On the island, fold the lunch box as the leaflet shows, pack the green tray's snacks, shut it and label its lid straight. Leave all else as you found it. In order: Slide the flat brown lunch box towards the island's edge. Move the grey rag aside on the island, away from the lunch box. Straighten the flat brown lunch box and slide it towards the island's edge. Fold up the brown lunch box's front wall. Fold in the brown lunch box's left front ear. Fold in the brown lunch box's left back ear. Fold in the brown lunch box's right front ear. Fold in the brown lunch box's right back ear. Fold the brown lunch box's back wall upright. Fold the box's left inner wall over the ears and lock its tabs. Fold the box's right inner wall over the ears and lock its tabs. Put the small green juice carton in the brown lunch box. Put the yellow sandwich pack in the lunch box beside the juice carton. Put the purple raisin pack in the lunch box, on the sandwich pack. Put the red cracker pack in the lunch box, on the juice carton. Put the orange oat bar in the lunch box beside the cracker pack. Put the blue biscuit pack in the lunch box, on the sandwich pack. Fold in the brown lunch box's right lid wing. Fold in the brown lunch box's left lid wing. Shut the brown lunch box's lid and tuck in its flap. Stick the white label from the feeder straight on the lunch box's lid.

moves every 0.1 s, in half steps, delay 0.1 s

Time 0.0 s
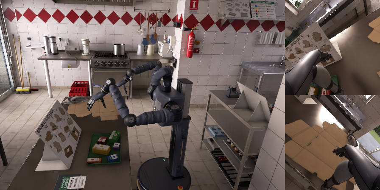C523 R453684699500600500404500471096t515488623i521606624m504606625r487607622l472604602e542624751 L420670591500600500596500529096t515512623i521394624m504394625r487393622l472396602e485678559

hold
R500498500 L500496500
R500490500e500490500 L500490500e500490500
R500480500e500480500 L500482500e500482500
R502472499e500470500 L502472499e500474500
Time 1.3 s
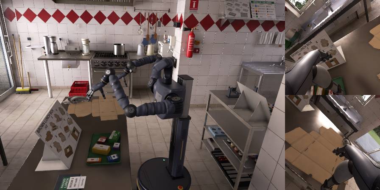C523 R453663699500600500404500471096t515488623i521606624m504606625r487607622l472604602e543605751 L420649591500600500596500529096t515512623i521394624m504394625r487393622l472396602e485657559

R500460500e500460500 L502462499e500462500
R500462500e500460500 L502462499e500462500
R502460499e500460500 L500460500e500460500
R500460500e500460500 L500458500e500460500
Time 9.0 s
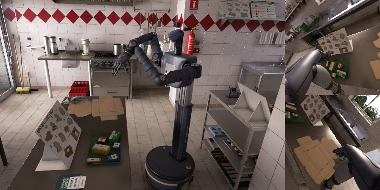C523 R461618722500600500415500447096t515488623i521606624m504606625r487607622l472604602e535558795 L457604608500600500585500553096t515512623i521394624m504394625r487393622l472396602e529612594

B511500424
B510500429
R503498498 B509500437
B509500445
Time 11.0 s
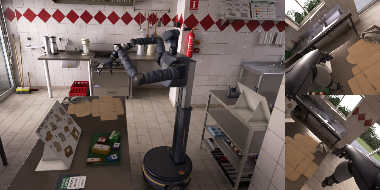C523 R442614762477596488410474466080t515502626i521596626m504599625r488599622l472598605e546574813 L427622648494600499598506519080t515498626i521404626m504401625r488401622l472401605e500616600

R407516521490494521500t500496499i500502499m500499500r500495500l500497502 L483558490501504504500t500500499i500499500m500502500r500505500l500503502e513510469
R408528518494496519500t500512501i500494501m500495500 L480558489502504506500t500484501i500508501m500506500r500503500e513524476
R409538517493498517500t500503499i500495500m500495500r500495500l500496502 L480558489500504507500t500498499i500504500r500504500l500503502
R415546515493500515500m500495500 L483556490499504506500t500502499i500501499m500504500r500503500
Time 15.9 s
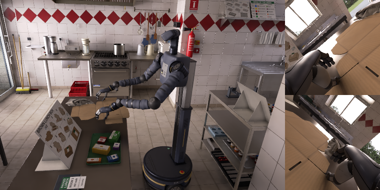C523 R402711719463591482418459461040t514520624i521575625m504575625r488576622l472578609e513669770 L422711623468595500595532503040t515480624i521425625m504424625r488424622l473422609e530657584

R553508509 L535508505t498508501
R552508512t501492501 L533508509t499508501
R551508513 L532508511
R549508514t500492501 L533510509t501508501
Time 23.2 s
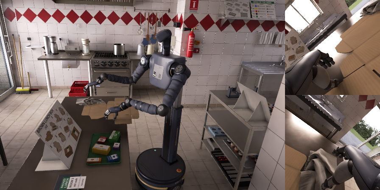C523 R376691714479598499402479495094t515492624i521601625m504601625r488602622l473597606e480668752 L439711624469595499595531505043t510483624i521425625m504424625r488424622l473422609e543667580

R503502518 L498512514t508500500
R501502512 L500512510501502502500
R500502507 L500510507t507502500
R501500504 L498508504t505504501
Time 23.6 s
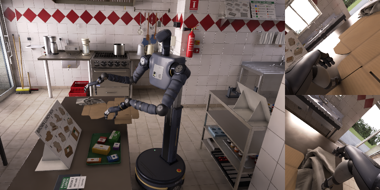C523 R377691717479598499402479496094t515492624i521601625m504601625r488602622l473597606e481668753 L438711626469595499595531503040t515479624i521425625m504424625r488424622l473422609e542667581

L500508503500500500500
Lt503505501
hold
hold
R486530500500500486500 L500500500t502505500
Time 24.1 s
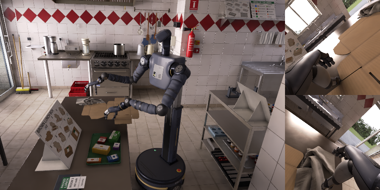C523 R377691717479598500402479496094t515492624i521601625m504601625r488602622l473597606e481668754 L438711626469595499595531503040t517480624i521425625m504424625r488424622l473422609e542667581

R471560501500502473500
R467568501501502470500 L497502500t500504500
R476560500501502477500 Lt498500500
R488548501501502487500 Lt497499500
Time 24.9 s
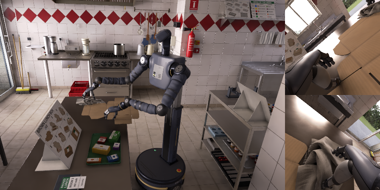C523 R372711718500600500400500498089t515495625i521600626m504600625r488598622l473597606e471666746 L438711627469595499595531503043t516482624i521425625m504424625r488424622l473422609e542667581

R500504500t500505501i500497500m500498500 Lt498499500
Rt500504501i500498500m500499500
Rt500507501i500496501m500498500 Lt498500501
R500500500t501513501i500493501m500496500r500499500l499501500
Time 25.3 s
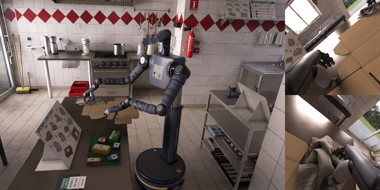C523 R372712718500600500400500498084t515499626i521597626m504599625r488595622l473594607e471667746 L438711626469595499595531503041t515481624i521425625m504424625r488424622l473422609e542667581

Rt501518500i500491501m500495500
Rt501516499i500492500m500495500r500498500l499500500
Rt500512499i500494500m500495500r500497500l500498501
Rt500509498i500493499m500493500r500493500l500494502
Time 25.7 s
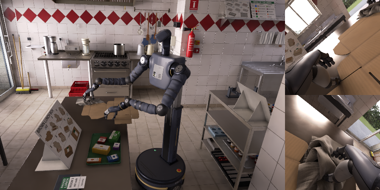C523 R372712718500600500400500498058t516517626i521586627m504593625r488593622l472594607e471667746 L438711627469595499595531503041t515480625i521425625m504424625r488424622l473422609e542667581

Rt500510497i500489498m500488499r500487500l501488502 Lt499502499
Rt500505498m500489500r500486500l500487501
Rt500500499i500496499m500494500r500492500l500493500
Rt499491501i500504500m500501500r500501500l500502500 Lt499502500
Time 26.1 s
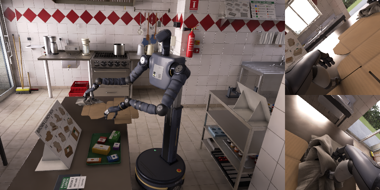C523 R372712718500600500400500498037t516526623i521576625m504580625r488579622l472581609e471667746 L438711626469595499595531503041t515481624i521425625m504424625r488424622l473422609e542667581

Rt499484501i500509500m500506500r500508500l501505500
Rt499484501i500510501m500506501r500508500l501505500
Rm500504500
Lt500502500
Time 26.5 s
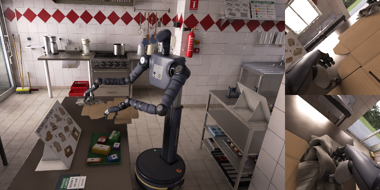C523 R372712718500600500400500498061t515510625i521585626m504586626r488586622l473586609e471667746 L438711626469595499595531503041t515481624i521425625m504424625r488424622l473422609e542667581

Rl500502500
Rl499502500
Rt500501500i500501500r500496500l499497500 Lt500503501
Rt501510500i500497500m500497500
Rt501518499i500493500m500495500
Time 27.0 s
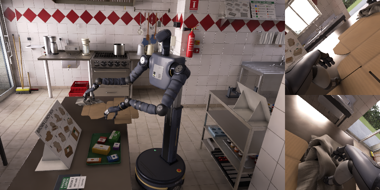C523 R372712718500600500400500498062t515510625i521586626m504586625r488584622l472584610e471667746 L438711626469595499595531503041t515481624i521425625m504424625r488424622l473422609e542667581

Rt501522497i500489499m500493499r500498500l500499500
Rt501519496i500488498m500492499r500494500l500495500
Rt500509498m500492500r500491500l500491500
Rt500502500i500496500l500493500
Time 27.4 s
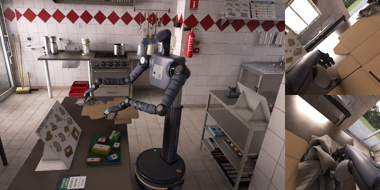C523 R372712718500600500400500498027t516532621i521573624m504576624r488577622l472579610e471667746 L438711626469595499595531503041t515481625i521425625m504424625r488424622l473422609e542667581

Rt500492502i500502501m500499501r500499500l500499500
Rt499486502i500505501m500503500r500503500l500504500
Rt499485502i500506501m500504501r500505500l500505500 Lt500504500
Rm500503500
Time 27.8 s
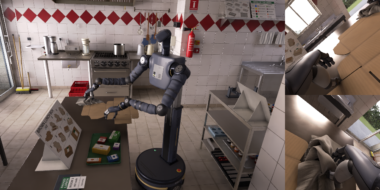C523 R372712718500600500400500498042t515520624i521577625m504577625r488578622l472580610e471667746 L438711626469595499595531503041t515481624i521425625m504424625r488424622l473422609e542667581

hold
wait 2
Rt501504500i500498500r500493500l500494500
Rt501510499i500495499m500498500
Rt501515498i500492499m500496500
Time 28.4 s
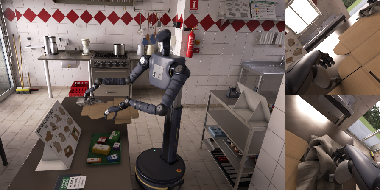C523 R372712718500600500400500498045t515517624i521577626m504578625r488576622l472577610e471667746 L438711626469595499595531503042t515482624i521425625m504424625r488424622l473422609e542667581

Rt501512498i500493499r500497500l501497500
Rt501514497i500492499m500494499r500497500l501496500
Rt500507498r500496500l500496500
Rt500508498i500494499m500495499r500496500l500496500
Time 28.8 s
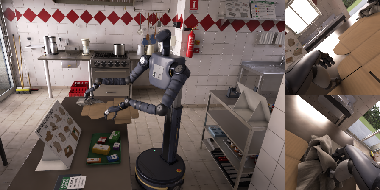C523 R372712718500600500400500498025t516532622i521569625m504574625r488571622l473573610e471667746 L438711626469595499595531503042t515482624i521425625m504424625r488424622l473422609e542667581

Rt500503500r500496500l500496500
Rt501507499i500494499m500496500r500497500
Rm500496500r500497500l500497500
Rt501508498i500495499m500495500r500497500l500497500 Lt501503500
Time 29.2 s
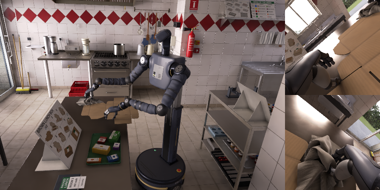C523 R372712718500600500400500498010t516540621i521562623m504567624r488566622l473568610e471667746 L438711626469595499595531503042t515482624i521425625m504424625r488424622l473422609e542667581

Rt500507498i500495499m500496499r500496500l500496500
Rt500507498i500495499m500496499 Lt501503501
Rt500507498i499494499m500496500r500497500l500497500
Rm500497500r500497500l500497500
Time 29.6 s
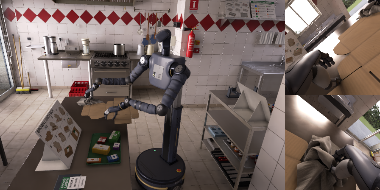C523 R372712718500600500400500498002t516544620i521560624m504562623r488562622l472564610e471667746 L438711626469595499595531503042t515482624i521425625m504424625r488424622l473422609e542667581

Rt501508497i500493498m500497500
Ri500492498m500497500r500497500l500497500
Rt501509496m500497499
Ri499491498m500496499
Rt501510496r500499500l500499500
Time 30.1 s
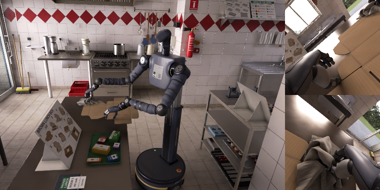C523 R372712718500600500400500498001t516543621i520559625m504559624r488557622l472559610e471667746 L438711626469595499595531503042t515481625i521425625m504424625r488424622l473422609e542667581

Ri500491497r500499500 Lt500503500
Rt501512496i500491497m500496499r500498500l500498500
Ri500490497
Rt501512495
Rt501513494i499489496m501495498r500498500l500499500 Lt500503500
Rl500499500
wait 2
R495482503500500503500
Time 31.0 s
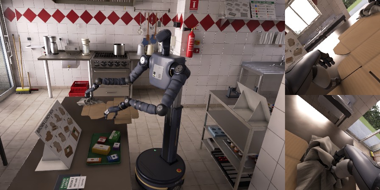C523 R372712718500600500400500498000t516544622i520559625m504559624r488554622l472557610e471667746 L438711626469595499595531503042t515482624i521425625m504424625r488424622l473422609e542667581

R487464506501500504500
R479458508500500507500
R470464506500500510500
R456476507499500516500
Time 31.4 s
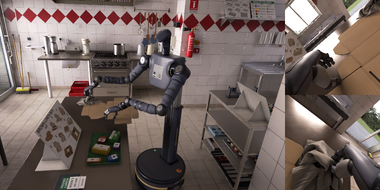C523 R367704719495600500400495498000t516544622i520559625m504559624r488554622l472556610e469665747 L438711626469595499595531503042t515482624i521425625m504424625r488424622l473422609e542667581

R446490506499500520500t501513495
R442498504499500520500
R441500502499500520500
R439500504500500522500i500488496l500499500
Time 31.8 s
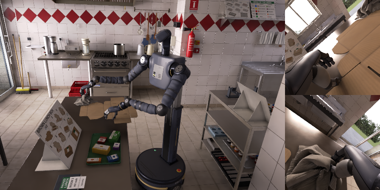C523 R354703720481598499402481498000t516544622i520559625m504559624r488554622l472556610e465663743 L438711626469595499595531503042t515482624i521425625m504424625r488424622l473422609e542667581

R439500504500500522500
R441502502500500522500
R443504503499500520500t501514494
R452512502500502517500
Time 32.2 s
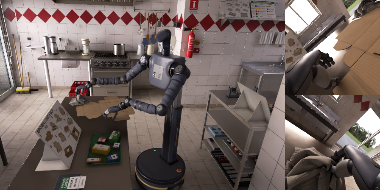C523 R341703721467594499406467497000t516544622i521559625m504559624r488554622l472556610e459661736 L438711626469595499595531503042t515482624i521425625m504424625r488424622l473422609e542667581

R461522500500502514500m500495498
R471530496501500512500
R476530497500500510500
R487520499r500499500
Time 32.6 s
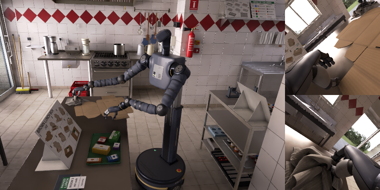C523 R334709720458591499409458498000t516544622i521559626m504559625r488554622l472555610e453658729 L438711626469595499595531503042t515482624i521425625m504424625r488424622l473422609e542667581

hold
hold
hold
L486502515
L473502531
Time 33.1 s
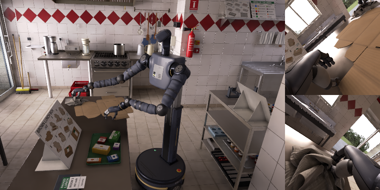C523 R333709721458591499409458498000t516544622i521559626m504559625r488553622l472556610e452657729 L437711627469595499595531503042t515482624i521425625m504424625r488424622l473422609e541667582

L471502542t501501500
L476502546
L482504547
L490504541
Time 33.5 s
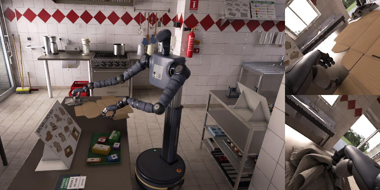C523 R333709721458591499409458498000t516544622i521559626m504559625r488553622l472555610e452657729 L432711635470595499595530503043t514483624i521425625m504424625r488424622l473422609e535667590

L506504530t502501500
L520504518t502501501e508506501
L529504509
L532504507t502503501
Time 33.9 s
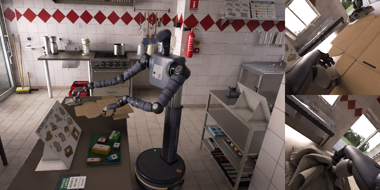C523 R333709721458591499409458498000t516544622i521559626m504559625r488553622l472555610e452657729 L434711641469595499595531503040t515479624i521425625m504424625r488424622l473422609e536669591

L533504506
L531502505
R500500500 L519502503t500506500
hold
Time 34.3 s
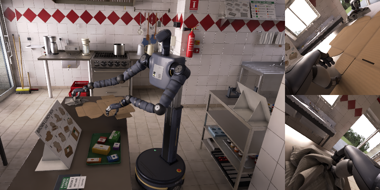C523 R333709721458591499409458498000t516544622i521559626m504559625r488553622l472555610e452657729 L440711642469595499595531503039t516479624i521425625m504424625r488424622l473422609e540671590

Lt500506500
Lt499506501
Rt501512495i499489496
Rt500509497i499491497m500496499
Rt500507497 L502504499
Rt500504499i500493498m500498500r500502500l500501500
Rt499496501i500498499m500500499r500505500l500504500 Lt499506500
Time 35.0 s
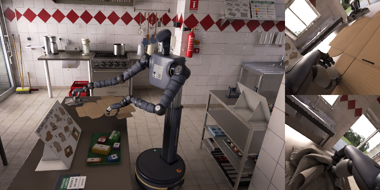C523 R333709721458591499409458498000t516543622i521559626m504558625r488553622l472556610e452657729 L440711642469595499595531503041t516480624i521425625m504424625r488424622l473422609e540671590

Rt499491502i500501500m500501500r500507500l500506500
Rt499491502 Lt498507500
hold
Rt500495500i500503500m500503500r500503500l501504500
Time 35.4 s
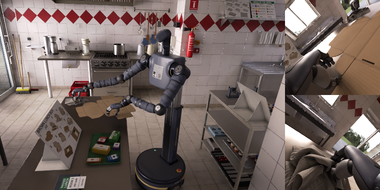C523 R333709721458591499409458498010t515534625i521559625m504559625r488560622l472561610e452657729 L440711642469595499595531503042t515481624i521425625m504424625r488424622l473422609e540671590

hold
Rt500498500
Rm500501500
Rt500497500i500503500m500503500r500503500l500503500
hold
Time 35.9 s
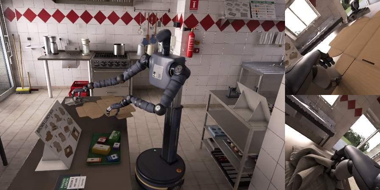C523 R333709721458591499409458498017t515531624i521563625m504563625r488563622l473566610e452657729 L440711642469595499595531503042t515481624i521425625m504424625r488424622l473422609e540671590

Lt499505501
hold
Rt500497500i500503500m500503500r500503500l500503500
hold
hold
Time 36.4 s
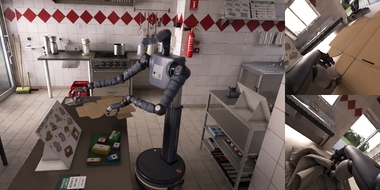C523 R333709721458591499409458498025t515527624i521567625m504567625r488567622l473570610e452657729 L440711642469595499595531503041t515481625i521425625m504424625r488424622l473422609e540671590

hold
Rt500497500i500503500m500503500r500503500l500503500
R500498500
R500494500t500496500i500504500m500504500r500504500l500503500
R500484500t500496500i500503500m500504500r500503500l500503500
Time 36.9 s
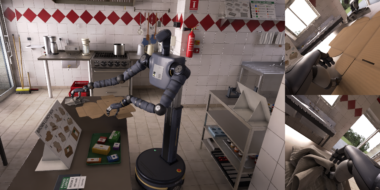C523 R333709721458591499409458498032t515523624i521571625m504570625r488571622l473573610e453657729 L440711642469595499595531503042t515481625i521425625m504424625r488424622l473422609e540671590

R500476500t500496500i500504500m500504500r500504500l500504500 Lt498506500
R500468500t500496500i500504500m500504500r500504499l500504499
R503466500l500503499
R512456499i500502500r500502500l500502500
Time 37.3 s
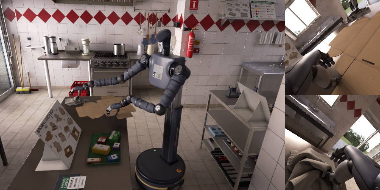C523 R333703721458591499409458498042t514519624i521575625m504575625r488576621l473578609e454658731 L440711642469595499595531503042t515482624i521425625m504424625r488424622l473422609e540671590

R523448501
R532446504500498500500
R545458508500496497500
R567482512500492493500 Lt499505500
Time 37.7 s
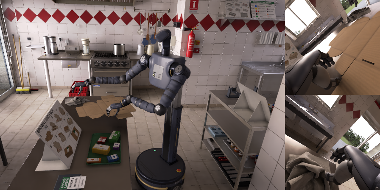C523 R340692722458591499409458497043t514518624i521576625m504576625r488577622l473579609e461661739 L440711642469595499595531503042t515482624i521425625m504424625r488424622l473422609e540671590

R589504519502486489500
R599514523502484489500
R601516522502484489500i500499500r500499500l500499500 Lt499505501
R603516521502484489500
